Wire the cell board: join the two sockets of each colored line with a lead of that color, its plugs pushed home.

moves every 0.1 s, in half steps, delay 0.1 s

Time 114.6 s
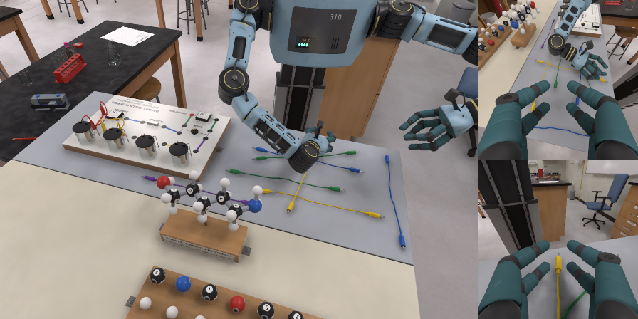C545 R576667451547531583587500451023t519480631i519520631m481520631r481480631e498618452 L616623400421561509511500599024t519520631i519480631m481480631r481520631e686591467

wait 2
R500508507500502500500t500505500i500495500m500495500r500505500
R504518512
R505530514500502500500m500495500
R503536510t500504498i500494498m500495498r500506498
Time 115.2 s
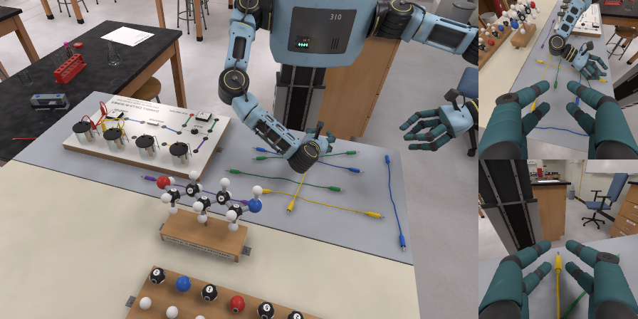C545 R576668452548531582587500450017t519484631i519517631m481517631r481483631e498619452 L616623400421561509511500599024t519520631i519480631m481480631r481520631e686591467

R500534507498502501500t500501500i500499500m500499500r500501500
R499528506
hold
hold
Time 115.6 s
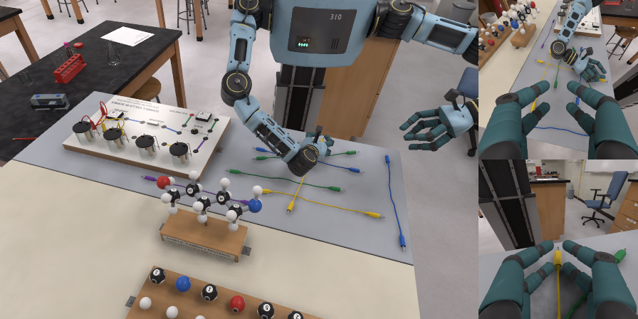C545 R577674453548531582586500449012t519486631i519514631m481515631r481486631e500621453 L616623400421561509511500599024t519520631i519480631m481480631r481520631e686591467

hold
Rt500506500i500495500m500495500r500505500
hold
Rt500506500i500495500r500505500
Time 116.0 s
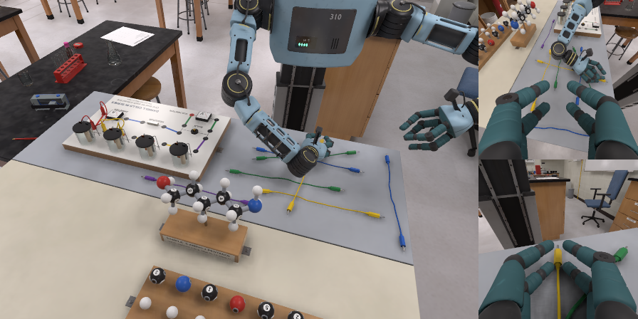C545 R577675453548531582586500449008t519488631i519513631m481514631r481487631e500622453 L616623400421561509511500599024t519520631i519480631m481480631r481520631e686591467

Rt500506500i500495500m500495500r500506500
Ri500495500m500495500r500506500
Ri500495500m500495500r500506500
Rt500503498i500496498m500496498r500505497
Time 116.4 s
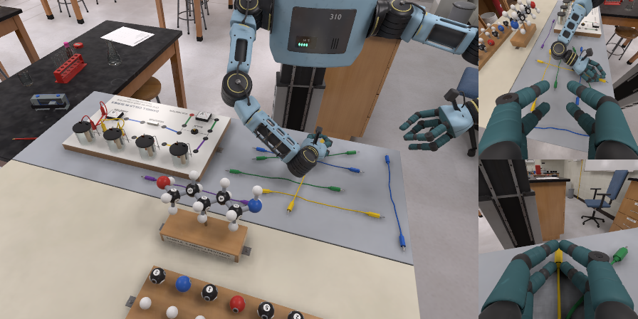C545 R577675453548531582586500449000t519494632i519508632m481510632r481490633e500621453 L616623400421561509511500599024t519520631i519480631m481480631r481520631e686591467

Ri500495497m500495497r500506496
Rt500503498i500496497
Rt500507497i500491496m500490496r500511496
Rt500511495i500485493m500483493r500517493
R496498501t500514494i500480490m500479490r500522490
